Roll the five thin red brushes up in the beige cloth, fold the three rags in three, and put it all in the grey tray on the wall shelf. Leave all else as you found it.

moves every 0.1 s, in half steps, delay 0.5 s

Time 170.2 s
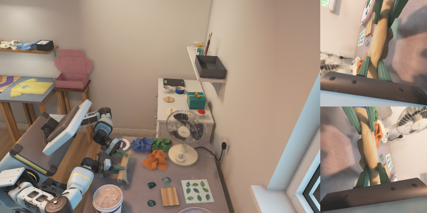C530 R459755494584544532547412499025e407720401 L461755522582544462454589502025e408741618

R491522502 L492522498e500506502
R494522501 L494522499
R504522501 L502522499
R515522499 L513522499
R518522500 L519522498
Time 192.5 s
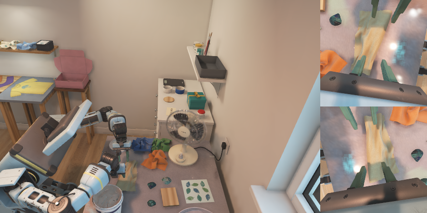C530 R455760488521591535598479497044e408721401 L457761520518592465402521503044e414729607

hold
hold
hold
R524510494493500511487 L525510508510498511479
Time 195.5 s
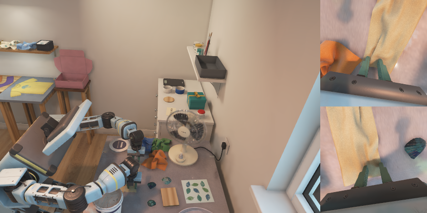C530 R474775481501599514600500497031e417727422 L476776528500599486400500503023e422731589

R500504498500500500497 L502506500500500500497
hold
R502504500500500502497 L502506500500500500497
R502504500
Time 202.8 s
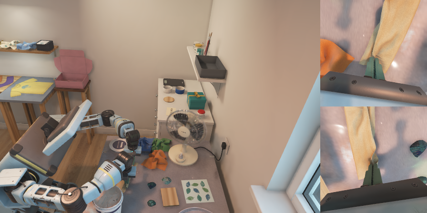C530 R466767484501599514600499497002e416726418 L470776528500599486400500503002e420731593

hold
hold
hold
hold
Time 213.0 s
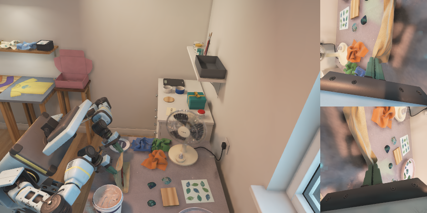C530 R450749483563576512577436498002e405716400 L453749528563576484423564502002e408716613

R465538502500500525500 L463536501502500523500
R467540502502500525500 L465538502502500523500e504510499
R471542501502500525500 L469540501500500525500e502508499
R477542501502500527500 L475540500500500527500e504514499
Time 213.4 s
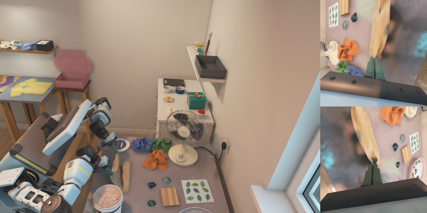C530 R443753483553584512585447498002e406717400 L443754528552584484415553503002e408717613

R481542502501500529500 L481536502501500529500e509522496
R484540500502500527500 L484532500501500529500e510520494
R487532501501500523500 L488524499501500523500
R492528500500500516500 L492518500500500516500
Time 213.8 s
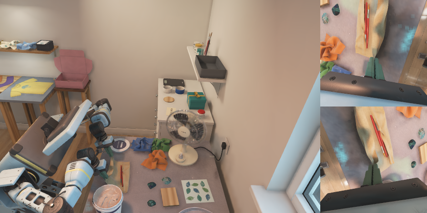C530 R435761483537592513593463497002e407722400 L435762529536592485407537503002e408719613

R494524501501500515500 L496512501501500515500
R496520499501500513500 L498508501501500513500
R498512500500500508500 L498504500500500508500
hold
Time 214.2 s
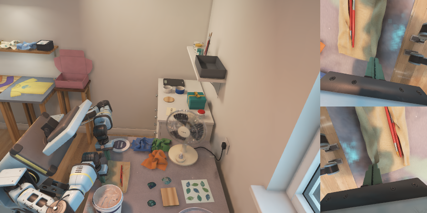C530 R431770483518597514598483497002e409727400 L431769529517598485402517503002e410723612

R500502500
hold
hold
Re498490500
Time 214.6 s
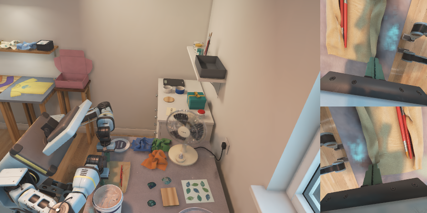C530 R430775483508599514600493497002e409730401 L430772529507599486400508503002e411725612

Re494470499
Re490452500
Re489448501
Re485446501
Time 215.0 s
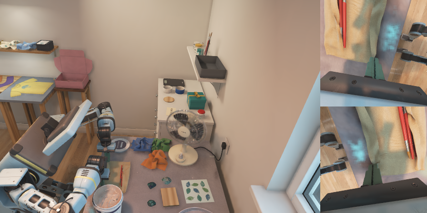C530 R430775483507599514600493497002e409730401 L430772529506599486400507503002e411725611

Re486446507
Re485448509
Re488460507
hold
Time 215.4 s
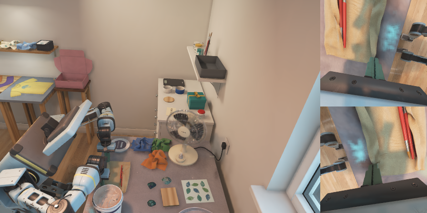C530 R430775483507599514600493497002e408721401 L430772529507599486400507503002e411725611

hold
hold
R500498500500500500524
R500494500e503510497
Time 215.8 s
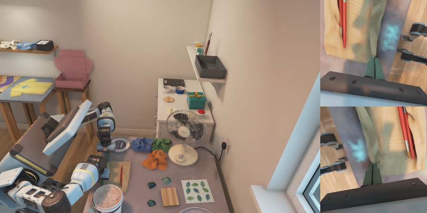C530 R430775483507599514600493497002e405711402 L430772529507599486400507503002e411725611

R500486500e503514495
R500478498e501508496
R500474500e500504498
R500476500e500504498
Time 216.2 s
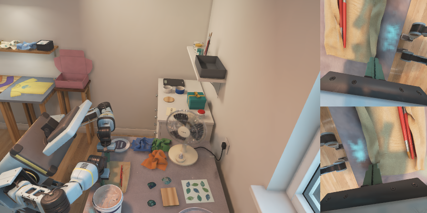C530 R430775483507599514600493497009e404710402 L430772529507599486400507503002e411725611

R500486500
hold
hold
hold
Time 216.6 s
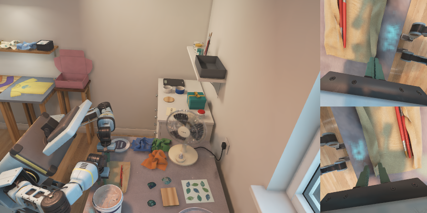C530 R430770483507599514600493497026e405712402 L430772529507599486400507503002e411725611

R520490501500500502474e509512506
R539480501e516522512
R549480502499500504500
R551486502501500504500
R557490502501500504500 L500500500
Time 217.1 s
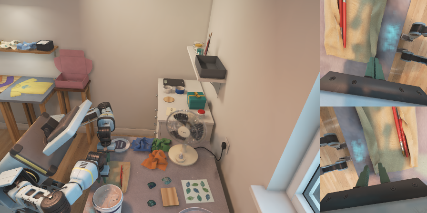C530 R430769483507599514600493497026e405713402 L430772529507599486400507503002e411725612

R561496503499500504500
R565500502
R567504502500500502500
R565506502
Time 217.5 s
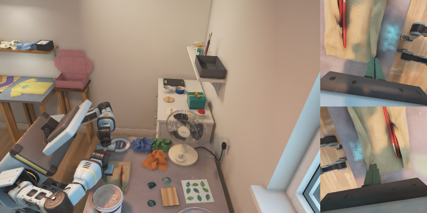C530 R438765484505599514600496497000e408716405 L430772529507599486400507503002e411725611

R559508502500500502500
R549510502
R539514499
R529516499
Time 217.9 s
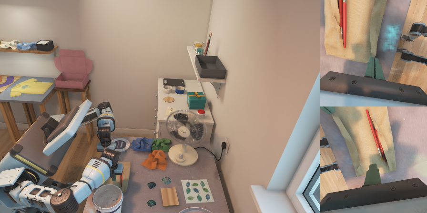C530 R451764484502599514600499497000e412718412 L430772529507599486400507503002e411725611

R521518499
R513518499
R508518500
R504518501
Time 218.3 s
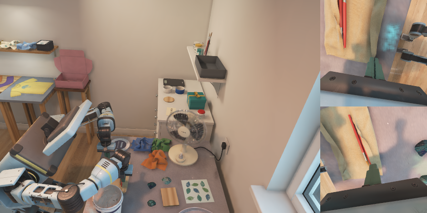C530 R463766485500599514600500497000e415721418 L430772529507599486400507503002e411725611

R502518500e500500500
hold
R498502500
hold
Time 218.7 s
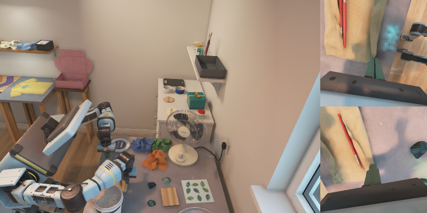C530 R467770485500599514600500497000e416723420 L430772529507599486400507503002e411725611

hold
R501496515498500500500
R501492529
R499492537496500501500
